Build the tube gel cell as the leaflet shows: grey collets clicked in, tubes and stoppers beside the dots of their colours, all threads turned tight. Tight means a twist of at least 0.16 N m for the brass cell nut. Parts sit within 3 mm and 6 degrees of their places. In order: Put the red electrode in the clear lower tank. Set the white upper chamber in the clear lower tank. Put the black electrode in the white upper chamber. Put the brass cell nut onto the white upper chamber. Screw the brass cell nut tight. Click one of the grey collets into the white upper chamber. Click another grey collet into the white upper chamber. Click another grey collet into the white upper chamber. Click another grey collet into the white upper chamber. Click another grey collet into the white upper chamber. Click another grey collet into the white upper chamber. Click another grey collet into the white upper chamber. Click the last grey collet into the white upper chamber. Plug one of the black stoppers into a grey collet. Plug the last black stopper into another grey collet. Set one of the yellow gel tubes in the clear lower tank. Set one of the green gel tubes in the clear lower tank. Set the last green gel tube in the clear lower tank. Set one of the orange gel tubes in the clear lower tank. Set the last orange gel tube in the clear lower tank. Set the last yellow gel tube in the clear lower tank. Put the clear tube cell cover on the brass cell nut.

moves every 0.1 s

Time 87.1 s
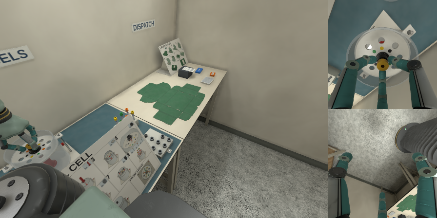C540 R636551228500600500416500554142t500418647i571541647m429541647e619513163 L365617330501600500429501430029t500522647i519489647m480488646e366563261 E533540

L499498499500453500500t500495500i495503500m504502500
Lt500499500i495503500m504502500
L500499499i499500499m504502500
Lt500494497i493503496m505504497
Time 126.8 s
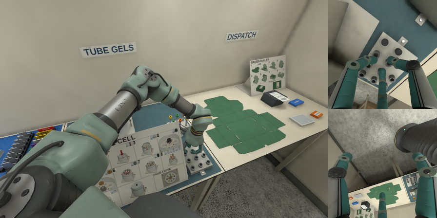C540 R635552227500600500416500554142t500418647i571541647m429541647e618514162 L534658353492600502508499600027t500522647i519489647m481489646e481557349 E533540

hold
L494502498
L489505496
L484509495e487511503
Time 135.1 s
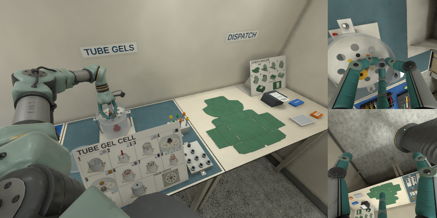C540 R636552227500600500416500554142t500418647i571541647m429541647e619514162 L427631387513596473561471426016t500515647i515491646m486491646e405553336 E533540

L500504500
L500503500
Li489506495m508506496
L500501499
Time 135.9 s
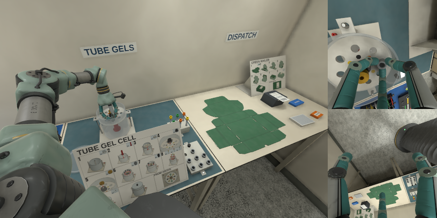C540 R636552227500600500416500554142t500418647i571541647m429541647e619514162 L427633387513596474561471426017t500515646i514490646m485492646e406554337 E533540

L500499498
hold
hold
Lt500495498i495505498m506503498
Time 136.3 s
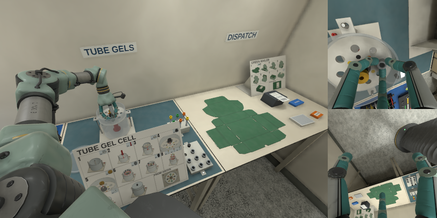C540 R636552227500600500416500554142t500418647i571541647m429541647e619514162 L427633387513596474561471426017t500515646i514490646m485492646e406554337 E533540

Lt500498499i498502499m502501499
Lt500501500i501500500m499500500
Lt500502500i502499500m498499500
Lt500504500i503498500m497499500
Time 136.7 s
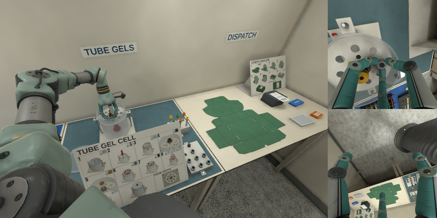C540 R636552227500600500416500554142t500418647i571541647m429541647e619514162 L427633387513596474561471426020t500516646i516489647m484491646e406554337 E533540

Lt500504500m497498500
Lt500505501
Lt500505501i501499500m499500500
Lt500505501m500501500
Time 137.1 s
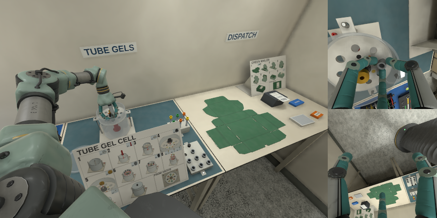C540 R636551227500600500416500554142t500418647i571541647m429541647e619514162 L427633387513596474561471426024t500517646i518489646m481489646e406554337 E533540

Lt500505501m501501500
hold
L501496497t500506502i501499500
L501493497
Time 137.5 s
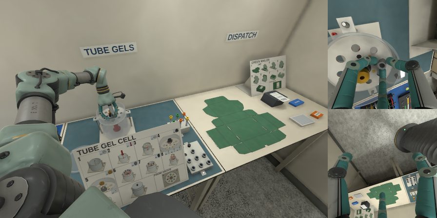C540 R636551227500600500416500554142t500418647i571541647m429541647e619514162 L427633387513596474561471426024t500518645i518488646m482490646e406554337 E533540

L501490497t500506502
L501488498t500500501i498503500m503501500
L501489498502501501500t500497500i497503500m504501500
L501492498503501502500t500495500i497503500m504502500
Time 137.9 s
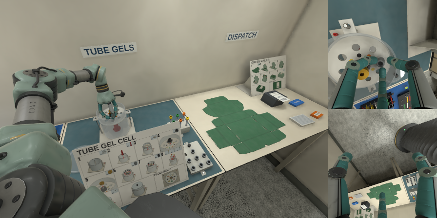C540 R636551227500600500416500554142t500418647i571541647m429541647e619514162 L427630387513596474561472426023t500520647i517490646m484491646e405553336 E533540

L500495498504500503500t500495500i496503500m504502500
L500496498504500503500t500495500i496502500m504502500
L500496498504500503500t500495500i496502500m504502500
L500496498504500502500t500495500i496502500m504502500
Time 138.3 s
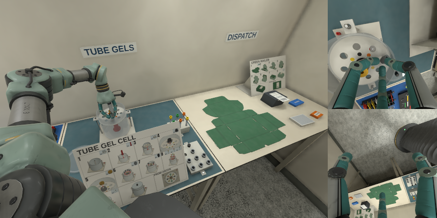C540 R636552227500600500416500554142t500418647i571541647m429541647e619514162 L427629387509597478562477425012t500513647i513492646m488493646e402552335 E533540

L500497498504500502500t500495500i496503500m504502500
L500499498504500502500t500495500i496503500m504502500
L501505497504500502500t500495500i496503500m504503500
L500511497504500502500t500495500i496502500m504503500
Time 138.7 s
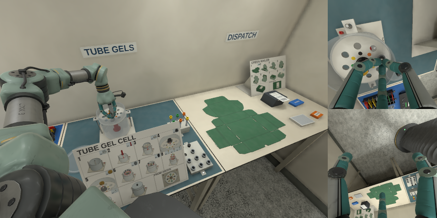C540 R636552227500600500416500554142t500418647i571541647m429541647e619514162 L427629387507598483562482424002t500507647i509495647m492495647e400552333 E533540

L500514497i495502500m504503500
L499516496501500501500t500494496i493504496m507505495
L498517497
L498517497
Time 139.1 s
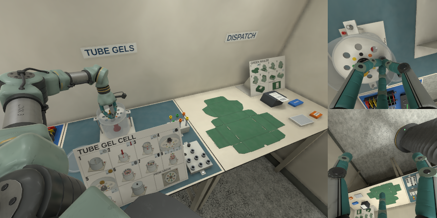C540 R636552228500600500416499554142t500418647i571541647m429541647e619514164 L427630389506599487562486423001t500507647i507495646m492495647e399553334 E533540

Lt500494497
hold
hold
L497511497
L497506497
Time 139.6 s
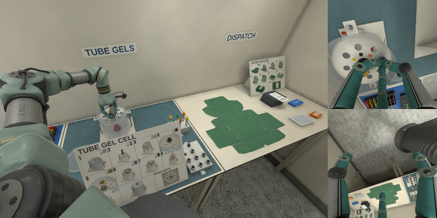C540 R636552228500600500416499554142t500418647i571541647m429541647e619514164 L428630389506599486562486423001t500507646i507495646m492495646e400553335 E533540

L497499497
L498491497
L498484497
L499479497
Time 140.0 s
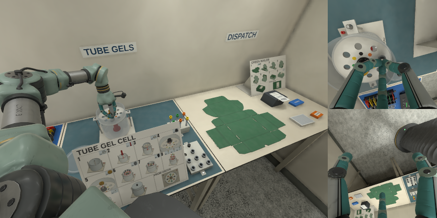C540 R636551227500600500416500554142t500418647i571541647m429541647e619514162 L427628387505599485562485423000t500506646i507495646m493496646e399552331 E533540

L499479497t500494497i493505496m508505496
L500482497t500493496i492505495m509505495
Lt500492496i491506495m510506494
Lt500491495i490506494m511507493
